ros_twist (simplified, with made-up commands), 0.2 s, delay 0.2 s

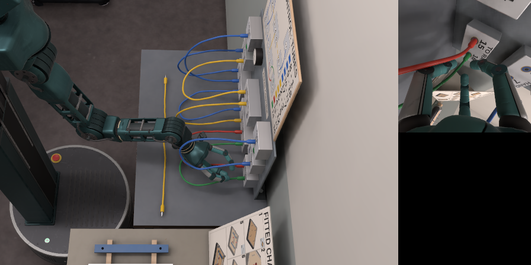R 624 -151 912, 84 -43 -34, 25 -24 94, 30, tips 0 -26 153, 18 11 152, -19 11 153. Base. Camera 426 -769 2428, 7 45 -89, 100 -3 6

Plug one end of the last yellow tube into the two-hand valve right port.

twist: {linear: {x: -0.249, y: 0.002, z: 0.028}, angular: {x: 0.16, y: 0.14, z: 0.65}}
gripper: {position: 0.027}
thumb: {thumb_x: 0.000, thumb_y: 0.008, thumb_z: 0.000}
index: {index_x: 0.000, index_y: 0.000, index_z: 0.000}
middle: {middle_x: 0.000, middle_y: 0.000, middle_z: 0.000}
cmd_vel: {linear: {x: 0.000, y: 0.000}, angular: {z: 0.00}}
